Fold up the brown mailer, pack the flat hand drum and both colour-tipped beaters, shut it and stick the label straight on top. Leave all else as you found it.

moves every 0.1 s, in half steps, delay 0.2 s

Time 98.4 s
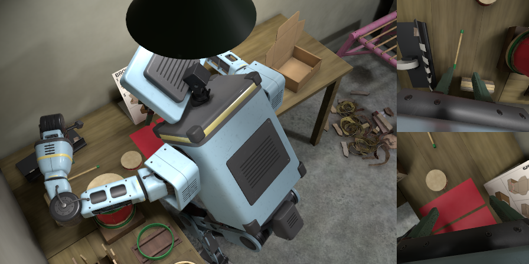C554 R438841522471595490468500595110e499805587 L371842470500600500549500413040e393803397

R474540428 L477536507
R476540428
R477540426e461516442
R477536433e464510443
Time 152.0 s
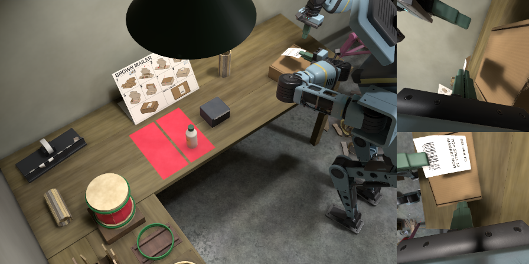C554 R622842639490599489424500565000e698814656 L615843614430516570511599489000e589817537

hold
hold
hold
R484508490492500506500 L499522504
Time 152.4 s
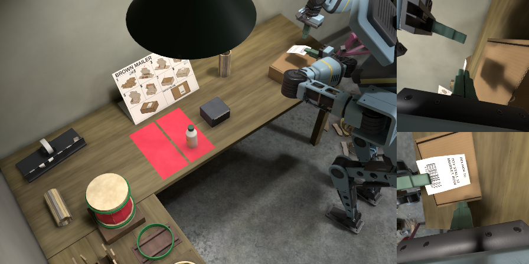C554 R622842639490599489424500565000e698814657 L620843617430516569511599489000e593818542

R468516483483500513500 L498542506
R463520479480500516500 L499548504
R465520479482500515500 L500540500
R464526475485500512500 L503534497
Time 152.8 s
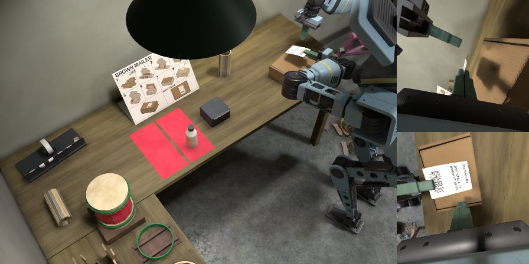C554 R618844637485597483424500565000e697817656 L620847618430516569511599489000e594821542

R466536469490500509500 L506532496e508512503
R469546468 L506530496
R471550467 L505528498
R482544477 L503518499
